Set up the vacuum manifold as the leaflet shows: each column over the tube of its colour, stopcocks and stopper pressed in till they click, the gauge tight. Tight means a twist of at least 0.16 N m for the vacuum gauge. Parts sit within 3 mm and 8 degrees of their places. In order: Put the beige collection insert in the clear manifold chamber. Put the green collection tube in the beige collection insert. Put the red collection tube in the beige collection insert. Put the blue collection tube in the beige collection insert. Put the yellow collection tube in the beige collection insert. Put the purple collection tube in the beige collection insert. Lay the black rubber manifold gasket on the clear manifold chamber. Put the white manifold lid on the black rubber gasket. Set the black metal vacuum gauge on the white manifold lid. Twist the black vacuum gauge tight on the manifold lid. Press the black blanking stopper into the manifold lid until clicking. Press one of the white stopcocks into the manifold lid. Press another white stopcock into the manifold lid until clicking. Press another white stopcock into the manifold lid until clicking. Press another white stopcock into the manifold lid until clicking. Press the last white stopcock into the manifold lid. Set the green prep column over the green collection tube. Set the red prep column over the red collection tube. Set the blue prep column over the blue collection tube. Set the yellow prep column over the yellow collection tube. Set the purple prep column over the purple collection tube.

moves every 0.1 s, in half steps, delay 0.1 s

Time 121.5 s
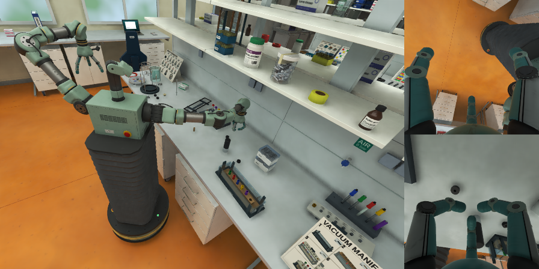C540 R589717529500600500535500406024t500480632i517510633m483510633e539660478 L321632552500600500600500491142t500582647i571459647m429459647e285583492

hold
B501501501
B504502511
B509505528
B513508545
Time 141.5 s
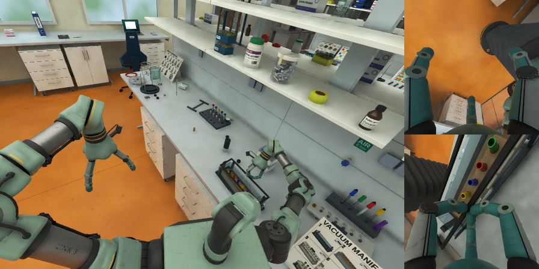C540 R593721417457585469575553539005t500483633i506502632m493503632e634675366 L428632347500600500598500518142t500582647i571459647m429459647e409583279

R493512505
R491502508
R491498508
R495502503503500500500
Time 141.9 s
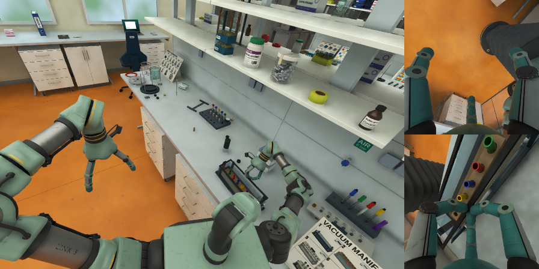C540 R592724418457585469575553539005t500483633i506502632m493503632e632676367 L428632347500600500598500518142t500582647i571459647m429459647e409583279

R494506500506500502500
R495512496507500504500
R497516497507500504500
R498518496
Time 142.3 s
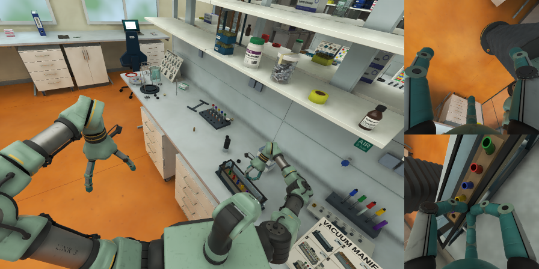C540 R592726418455585472574553541005t500483633i506502632m493503632e633678366 L428632347500600500598500518142t500582647i571459647m429459647e409583279

R500516494
R500510494
hold
hold
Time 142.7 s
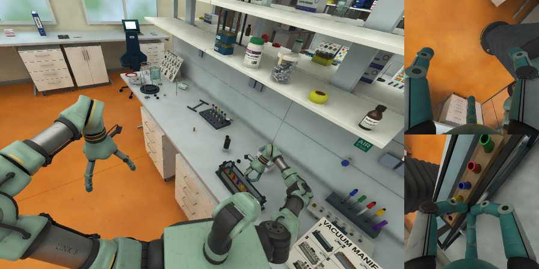C540 R592729418455585472574553542005t500483633i506503633m493504633e633679365 L428632347500600500598500518142t500582647i571459647m429459647e409583279

hold
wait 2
R498498499t500504498i496498497m505498497
Rt500502498i501501498m499501498
Rt500500499i507505499m494504499
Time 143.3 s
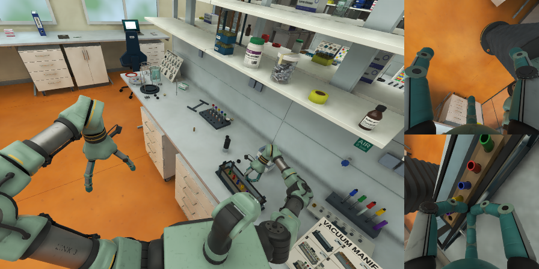C540 R592729418455585472574553542005t500483633i506503632m493504632e633679365 L428632347500600500598500518142t500582647i571459647m429459647e409583279

Rt500499500i509506500m492505500
R500498497t500498500m493504501
hold
hold
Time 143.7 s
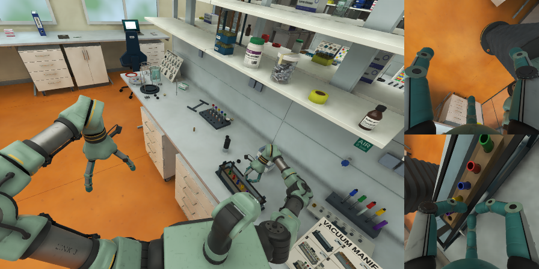C540 R592729418455585472574553542019t500482632i515509632m485509632e633679365 L428632347500600500598500518142t500582647i571459647m429459647e409583279

hold
hold
R500482497
R498468499
R498462499503500497500
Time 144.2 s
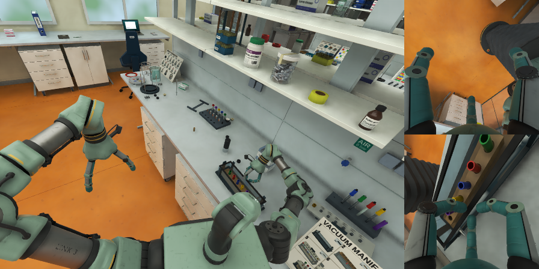C540 R592727418455585472574553542020t500482632i515509632m485509632e634678365 L428632347500600500598500518142t500582647i571459647m429459647e409583279

R498468496506500490500
R497476495517500475500
R494484495526500459500e509494492
R492488493533500447500
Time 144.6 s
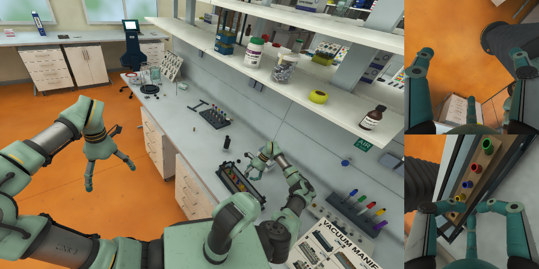C540 R592723418467592480580539546020t500482632i515509632m485509632e636676364 L428632347500600500598500518142t500582647i571459647m429459647e409583279

R492492493535500442500
R494492495529500451500
R495494496523500464500
hold
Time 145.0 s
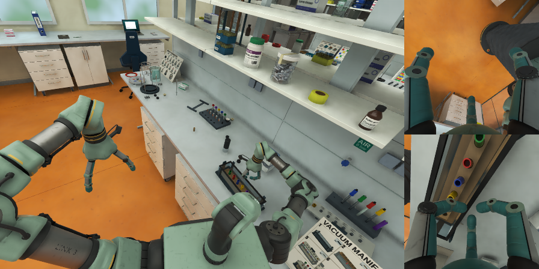C540 R592722418496600498587505550020t500482632i515509632m485509632e636674364 L427632347500600500598500518142t500582647i571459647m429459647e409583279

R500496497505500491500
hold
hold
L500498497
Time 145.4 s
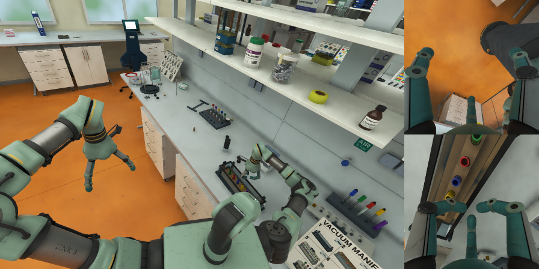C540 R592722418500600500587500550020t500482632i515509632m485509632e636673364 L428632347500600500598500518142t500582647i571459647m429459647e409583279

Rt500500501i501500501m499500501
Rt500488507i510506507m490506507
Rt500458513i536521514m464521514
Rt500434505i563536504m437537504
Rt500430489i567538488m433539488
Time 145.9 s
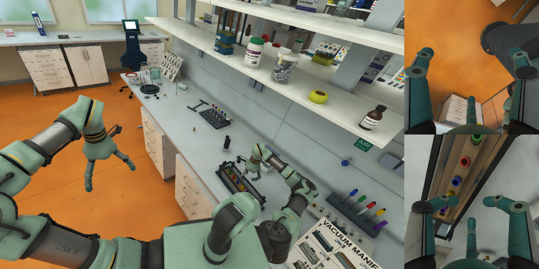C540 R592722418500600500587500550099t500441645i549529647m451529647e636673364 L428632347500600500598500518142t500582647i571459647m429459647e409583279

Rt500450482i546526482
Rt500475486i522513486m478512486
hold
hold
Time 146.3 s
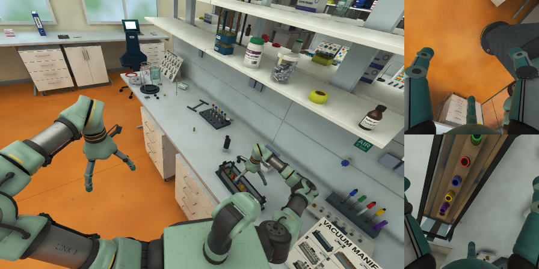C540 R592722418500600500587500550142t500391628i595555629m405555630e636673364 L428632347500600500598500518142t500582647i571459647m429459647e409583279

R500484497
R500466497
R500440497
R504422498500502500500t500501501i499499501m501500501
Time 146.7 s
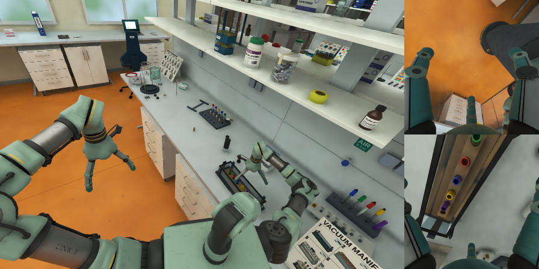C540 R592717418500600500587500550142t500391627i596555629m404555629e637671365 L428632347500600500598500518142t500582647i571459647m429459647e409583279

R523420501500512500500t500501500m501500500
R550430507500526500500t500500499i500499500
R584450513500544500500t500502502i497498503m503498503
R612466518500556500500t500503503i497499501m502499501
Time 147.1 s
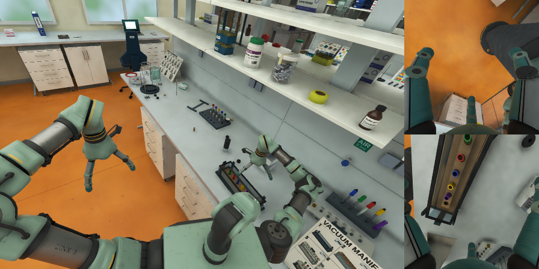C540 R599705419500600500593500538142t500392628i595554630m406554630e639663363 L427632347500600500598500518142t500582647i571459647m429459647e409583279

R632480523500566500500i498500501m502499502
R642488520500572500500t500504502i498499502m503498503
R646494516500574500500t500502501i500499500m500500499
R644496512501576498500t500503502i496497503m503498502e518482479
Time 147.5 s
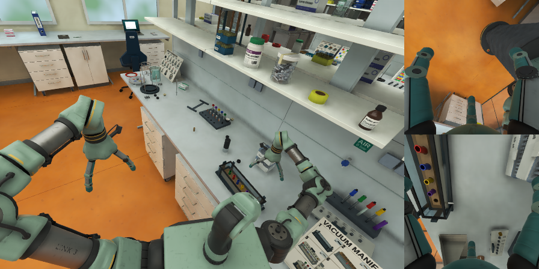C540 R623703423499600500600501496142t500396631i592553632m409553633e644660358 L428632347500600500598500518142t500582647i571459647m429459647e409583279

R643496503500576497500t500501502i499499501m500500499
R637496495500578497500t500499500i499500500m501499501
R632496483501578498500t500503502i495498503m505497504
R626496475501576498500t500505504i496498502m504497503
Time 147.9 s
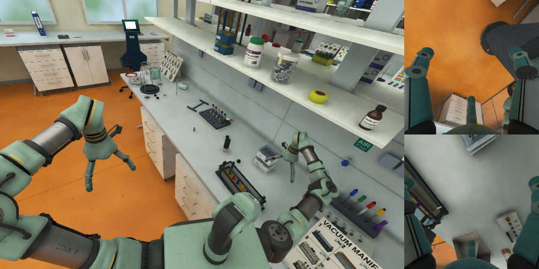C540 R648703424499600499587501451142t500397632i589551634m411551634e647658355 L428632347500600500598500518142t500582647i571459647m429459647e409583279

R621496462501576498500i496498502
R616496453500576497500t500503503i497498502m502499501
R611496443500578497500t500499500i499499501m503499502
R606496434500578497500t500502501i495497503m507496504
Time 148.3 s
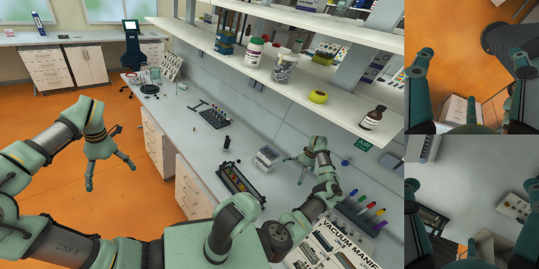C540 R670703417499600500555500416142t500402636i584549636m415549636e650657350 L428632347500600500598500518142t500582647i571459647m429459647e409583279

R600496423501578498500t500504503i498499502m503498503
R596496411500578497500t500503502i499500501m502499501
R591496402500576500500t500505503i496498503m505498503
R585496394500576500500t500505503i497498503m504498503
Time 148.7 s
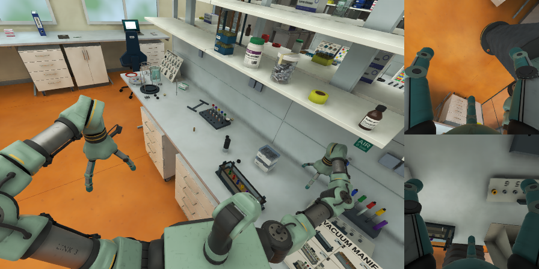C540 R687703402500600500510500401142t500406639i582547638m420546639e655656341 L428632347500600500598500518142t500582647i571459647m429459647e409583279

R579496383500576500500t500504503i497498503m502499502
R573496375500578497500t500503503i497498503m501499502
R568498368498576499500t500503502i497498503m502499502
R564500367500574500500i495497503m504497503
